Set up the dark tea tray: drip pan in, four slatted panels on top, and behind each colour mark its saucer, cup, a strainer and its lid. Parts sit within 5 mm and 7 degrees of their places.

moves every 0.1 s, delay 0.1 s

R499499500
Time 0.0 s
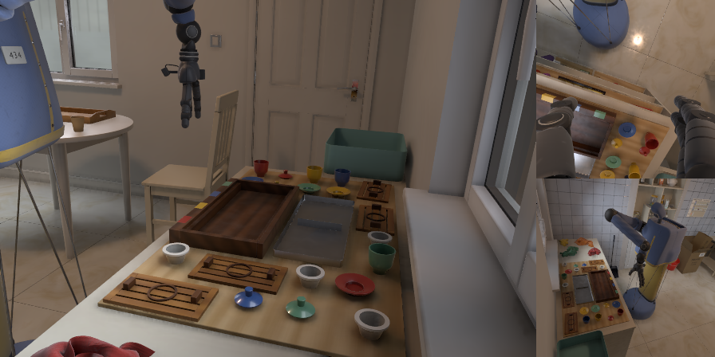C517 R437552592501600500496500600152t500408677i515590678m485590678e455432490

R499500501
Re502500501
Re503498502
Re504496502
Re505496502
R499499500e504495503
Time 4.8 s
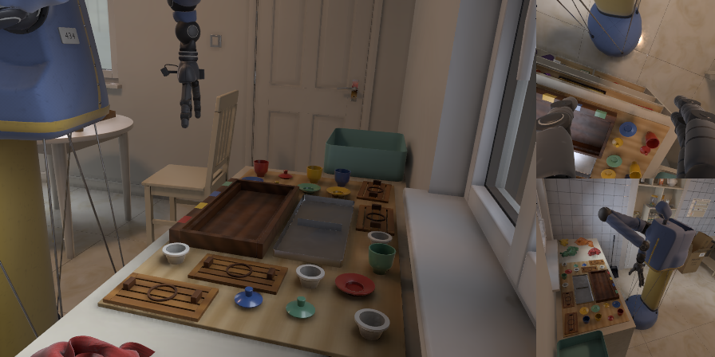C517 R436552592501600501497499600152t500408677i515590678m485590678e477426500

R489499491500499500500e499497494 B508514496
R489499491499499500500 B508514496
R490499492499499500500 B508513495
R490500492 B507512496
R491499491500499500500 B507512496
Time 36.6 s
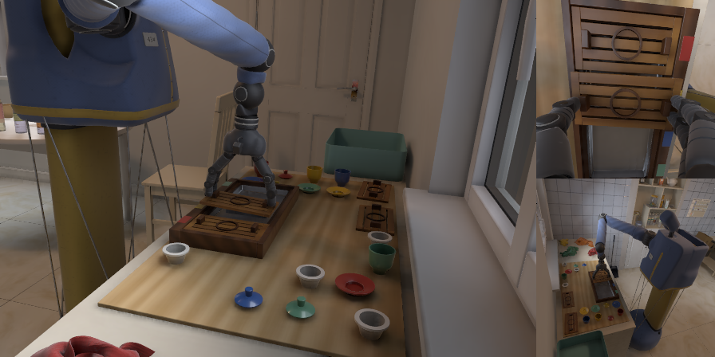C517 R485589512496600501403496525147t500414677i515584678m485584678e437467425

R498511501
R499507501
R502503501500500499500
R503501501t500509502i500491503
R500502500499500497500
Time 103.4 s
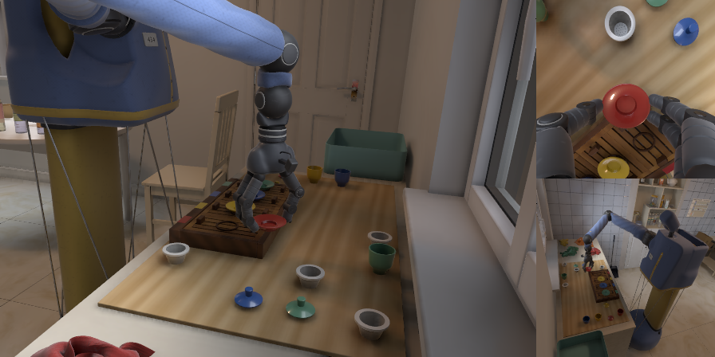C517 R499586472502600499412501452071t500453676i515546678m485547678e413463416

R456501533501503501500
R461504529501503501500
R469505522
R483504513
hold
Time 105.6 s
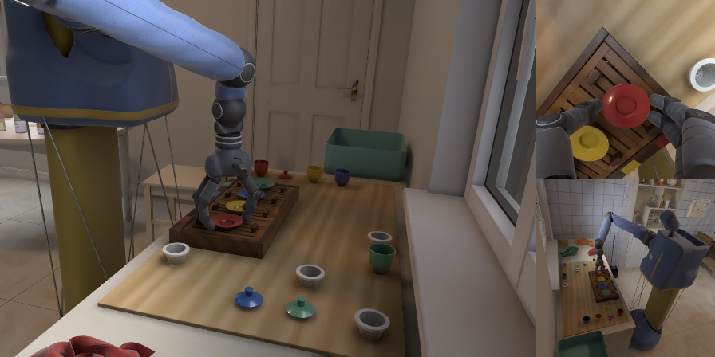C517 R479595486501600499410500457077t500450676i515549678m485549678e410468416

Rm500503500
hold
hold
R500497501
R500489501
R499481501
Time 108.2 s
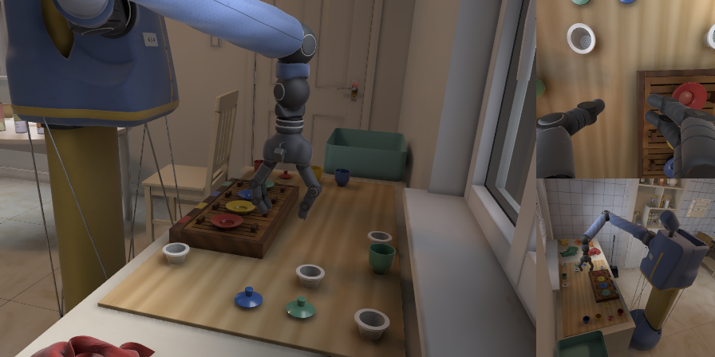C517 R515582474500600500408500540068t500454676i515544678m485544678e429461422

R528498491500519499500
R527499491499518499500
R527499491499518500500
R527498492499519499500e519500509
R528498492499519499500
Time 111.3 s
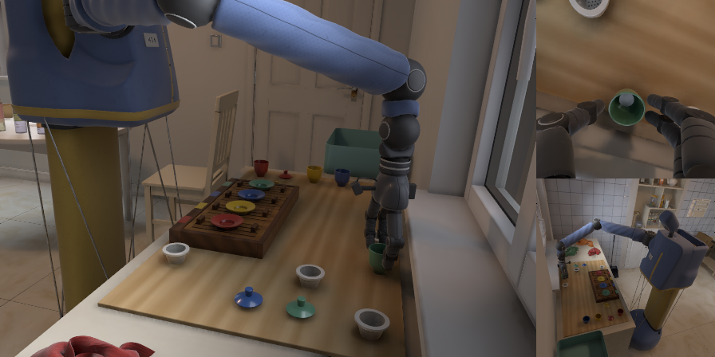C517 R566597455501600500499500600068t500454676i515544678m485544678e464472441

hold
Rt500505500i500495500m500495500
hold
Rt500505500i500495500m500495500
Rt500505500i500495500m500495500
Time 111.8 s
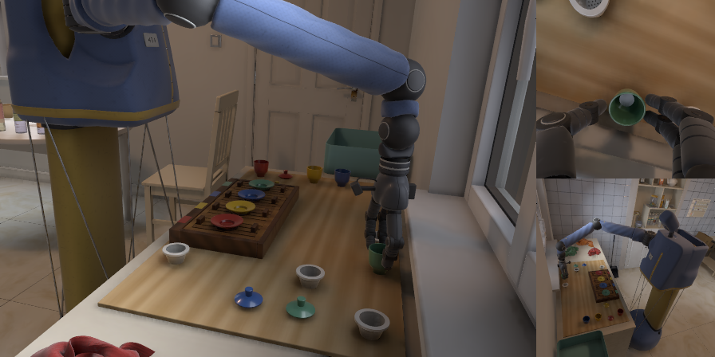C517 R566597455501600500499500600059t500459676i515540678m485540678e464472441

Rt500505500i500495500m500495500
Rt500505500i500495500m500495500
Rt500505500i500495500m500495500
Rt500501500i500500501m500499500
Rt500505499i500497499m500497499
Rt500509497i500493498m500493498
Rt500512497i500491498m500491498
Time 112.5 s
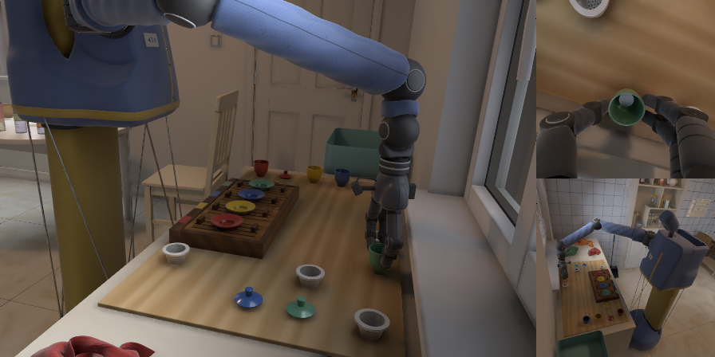C517 R566597455501600500499500600049t500464677i515535678m485535678e464472441

hold
R498493503t500512497i500491498m500490498
R496485506
R491479514
R483478525
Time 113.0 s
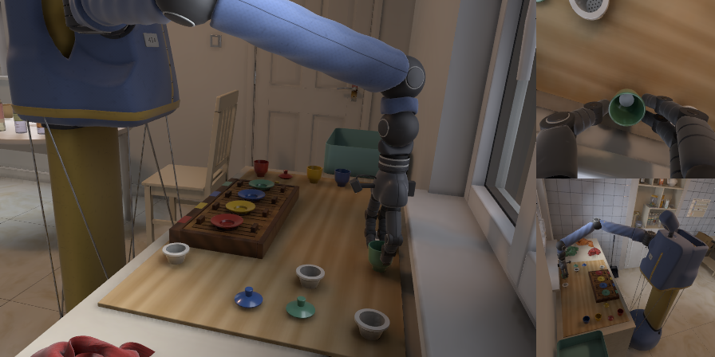C517 R566594456501600500499500600047t500465676i515535678m485535678e463471441

R476480536
R472484544e490493493
R470489547e497485499
R469492548e497485499
R469493549501499501500e499493500
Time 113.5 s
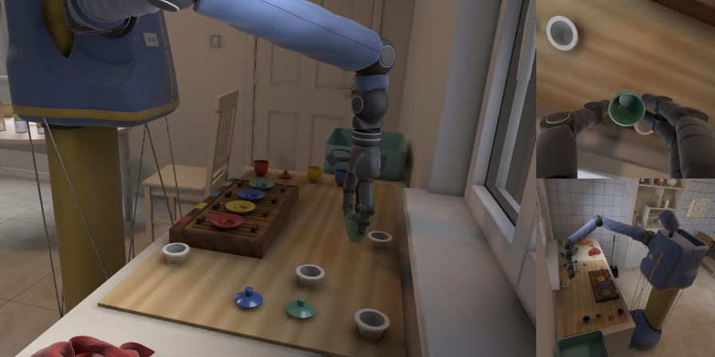C517 R552586477502600499499501600047t500465676i515535678m485535678e457463437

R468494548e500500500
R468494548501500501500e500500500
R468494548
R468494548
R469493548
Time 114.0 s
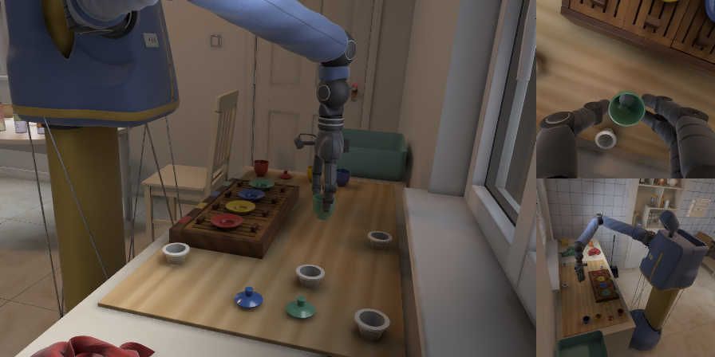C517 R537584500501600499498501600047t500465676i515535678m485535678e456462437

R468495549
R469495549e515490512
R469495548e519481517
R469493548e519486517
R468494548e518496515
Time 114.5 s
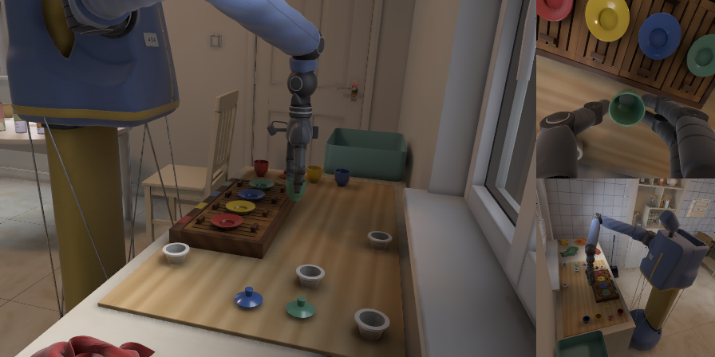C517 R519581528501600499498501600047t500465676i515535678m485535678e466456444

R469495547e520500517
R470495547e522501519
R469496547e524502522
R472499543e524503524
R477503536e521506522
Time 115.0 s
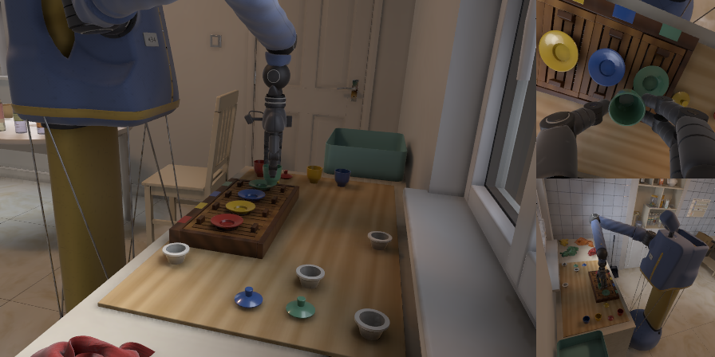C517 R503579553501600500498500600047t500465676i515535678m485535678e480456457

R485504524e513507514
R493501511
R497499502
hold
hold
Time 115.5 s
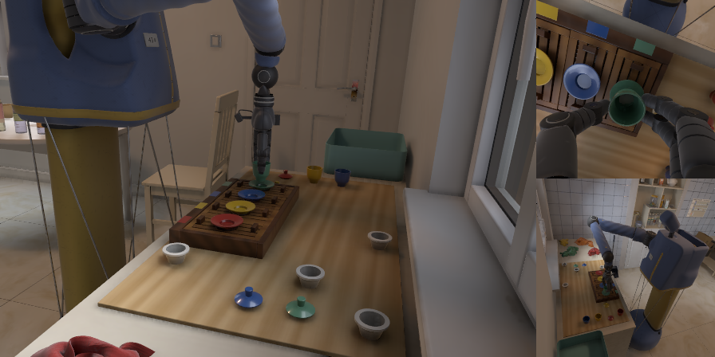C517 R497581561501600500498500600047t500465676i515535678m485535678e483457461

hold
hold
hold
R501506502
R503513503
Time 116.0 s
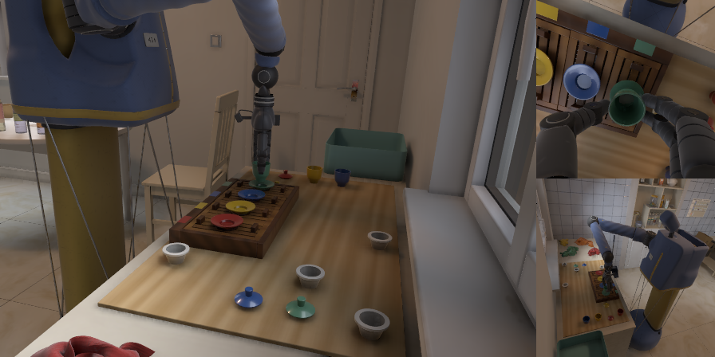C517 R498581561501600500498500600047t500465676i515535678m485535678e484457461

R502514503
R500510502
R499504501
hold
hold
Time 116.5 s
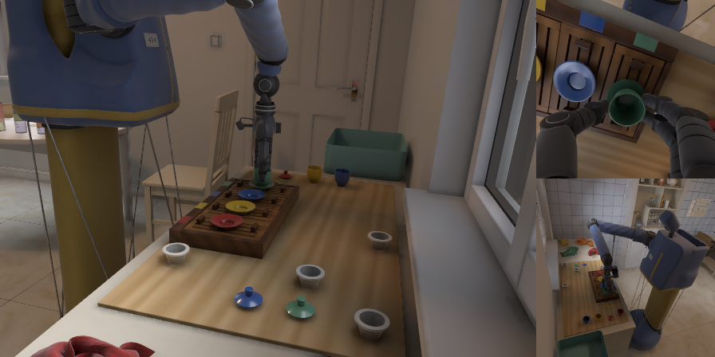C517 R499587561501600500498500600047t500465676i515534678m485535678e485462462

hold
hold
R499500501
hold
hold
R499499501
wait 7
Rt500510498m500491498
Rt500505499i500496499m500496499
Rt500499500i500501500m500501500
Rt500499500i500502500m500502500
Rt500497500i500503500m500503500
Rt500496500i500504500m500504500
Rt500492500i500508500m500507500
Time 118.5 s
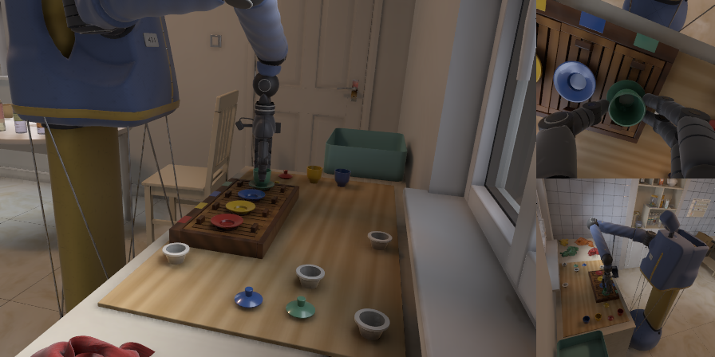C517 R498587561501600500498500600054t500461676i515538678m485538678e485462462

Rt500493500
hold
Rm500502500
hold
R499492501
R499481501
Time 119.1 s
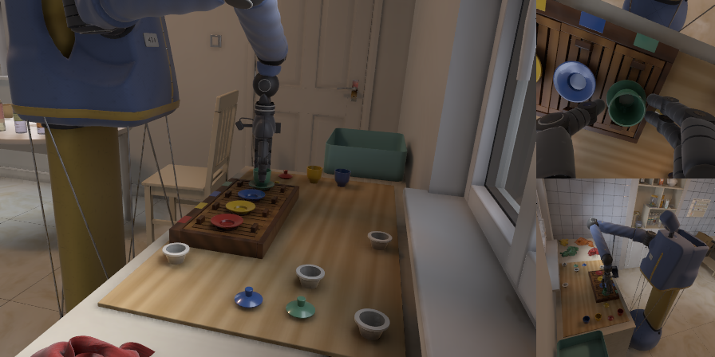C517 R498587561501600500498500600067t500455676i515544678m485544678e485461462

R506475508e501474506
R516475519e510463520
R526482530e518473530
R532492537e523492535
R534500539e524501535
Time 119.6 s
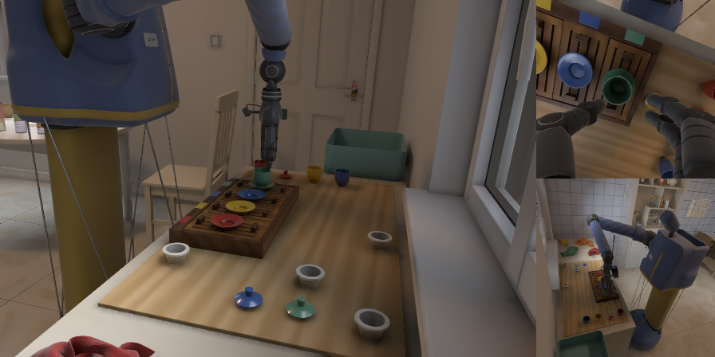C517 R507576570501600500498500600067t500455676i515544678m485544678e492449475

R535503539
R534505540
R534506540
R534506540e520508538
R534507539e518506538
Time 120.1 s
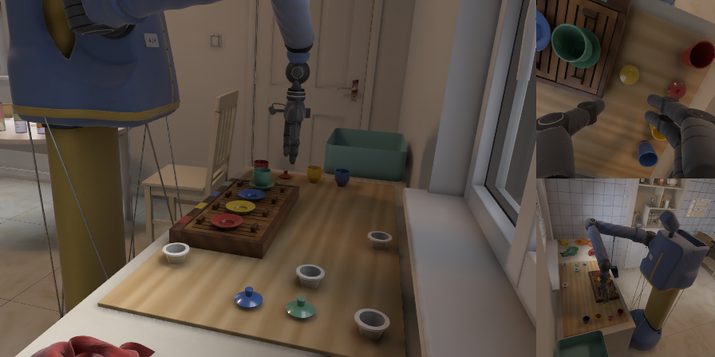C517 R526579591500600500498500600067t500455676i515544678m485544678e505452497

R533508539
R532510538
R529510533500501498500
R523511526
R513509517
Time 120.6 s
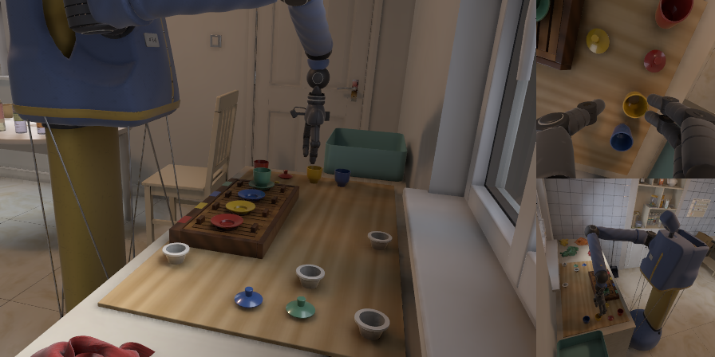C517 R543584610500600500499500600067t500455676i515544678m485544678e512458517

hold
R500499501
hold
hold
R499501502
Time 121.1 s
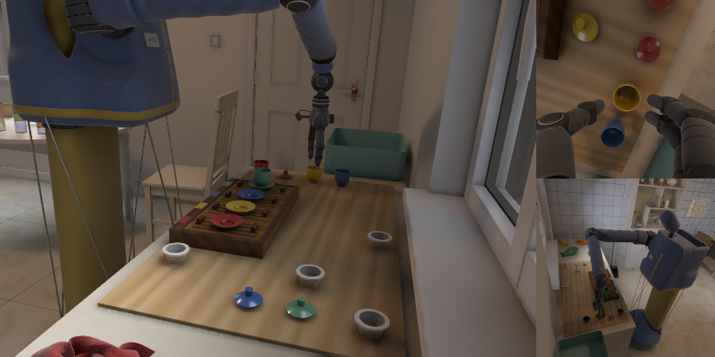C517 R546586613501600500499500600067t500455676i515544678m485544678e513459518

R498507501e501506502
R498514500500499500500e501508500
R498519500e502513502
R498519501e502516502
R499516501e501513500
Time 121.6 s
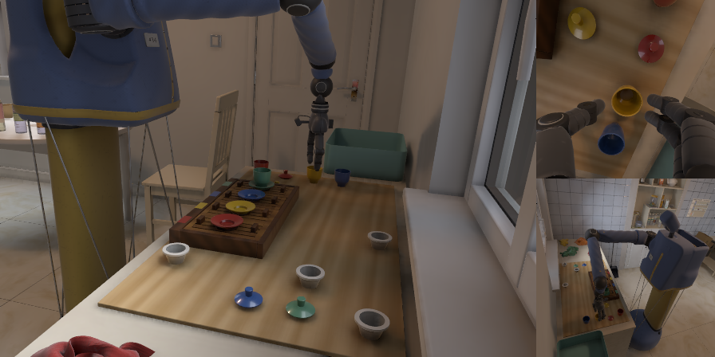C517 R545593612501600500498500600067t500455676i515544678m485544678e514463519

R499512501e501511501
R499505501500500500500e501505501
hold
hold
hold
